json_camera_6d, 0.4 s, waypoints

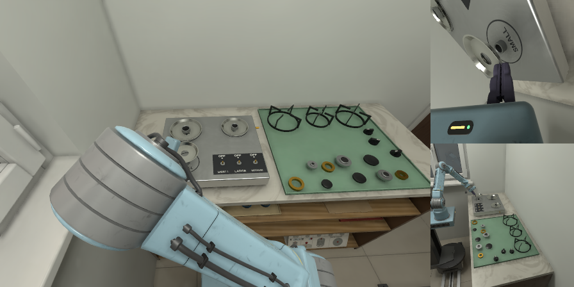R -141 65 690, 29 12 95, -35 94 -1, 0. Base. Camera 1542, 0 -68 -73
{"arm": {"position": [-0.141, 0.065, 0.690], "rotation": [0.890, 0.328, -0.317, -0.349, 0.937, -0.013], "gripper": 0.000}, "base": [0.000, 0.000, 0.000]}

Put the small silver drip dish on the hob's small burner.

{"arm": {"position": [-0.140, 0.084, 0.706], "rotation": [0.886, 0.334, -0.321, -0.356, 0.934, -0.010], "gripper": 0.000}, "base": [0.000, 0.000, 0.000]}
